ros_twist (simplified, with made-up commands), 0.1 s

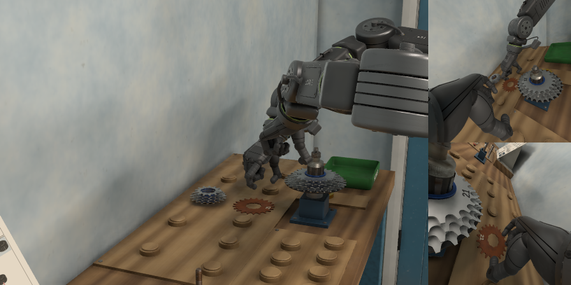R 531 -20 37, 0 0 -100, 44 90 0, 30, tips 13 10 91, 13 68 91, 5 37 62, -8 34 55, -17 33 50. L 429 132 157, -13 -23 -96, -86 51 -1, 30, tips 13 -10 91, 13 -68 91, 5 -37 63, -8 -34 56, -18 -33 50. Base. Camera 155 1147 498, 37 -88 -28, -92 -39 -1

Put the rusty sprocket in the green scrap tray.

right_twist: {linear: {x: 0.000, y: -0.002, z: -0.020}, angular: {x: 0.00, y: 0.01, z: -0.09}}
right_gripper: {position: 0.029}
right_thumb: {thumb_x: 0.008, thumb_y: 0.021, thumb_z: 0.001}
right_index: {index_x: 0.000, index_y: 0.000, index_z: 0.000}
right_middle: {middle_x: 0.000, middle_y: 0.000, middle_z: 0.000}
right_ring: {ring_x: 0.000, ring_y: 0.000, ring_z: 0.000}
right_little: {little_x: 0.000, little_y: 0.000, little_z: 0.000}
left_twist: {linear: {x: 0.000, y: 0.000, z: 0.000}, angular: {x: 0.00, y: 0.00, z: 0.00}}
left_gripper: {position: 0.030}
left_thumb: {thumb_x: 0.000, thumb_y: 0.000, thumb_z: 0.000}
left_index: {index_x: 0.000, index_y: 0.000, index_z: 0.000}
left_middle: {middle_x: 0.000, middle_y: 0.000, middle_z: 0.000}
left_ring: {ring_x: 0.000, ring_y: 0.000, ring_z: 0.000}
left_little: {little_x: 0.000, little_y: 0.000, little_z: 0.000}
cmd_vel: {linear: {x: 0.000, y: 0.000}, angular: {z: 0.00}}
